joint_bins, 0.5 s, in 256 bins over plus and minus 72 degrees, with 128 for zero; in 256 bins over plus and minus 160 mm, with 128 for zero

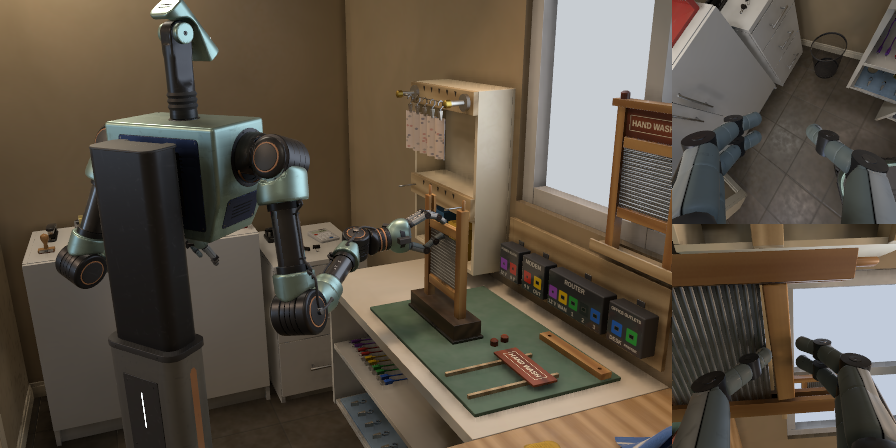R joints -18 13 123 -68 -48 73, 493 -429 279, 76 -65 4, -2 3 100, 26, tips 0 -22 144, 12 21 147, -12 21 146. L joints -24 16 132 0 -72 84, 419 307 113, 60 14 -79, -19 -93 -31, 49, tips 0 33 145, 12 -33 146, -12 -33 146. Torso joints 801. Base. Camera -1019 -1014 803, 82 49 -30, 50 -87 -3

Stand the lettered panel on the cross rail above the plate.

110 129 141 133 129 130 91 128 118 128 128 140 128 128 140 128 128 127 128 127 128 127 99 128 128 128 128 128 128 128 128 128 128 128 128 128
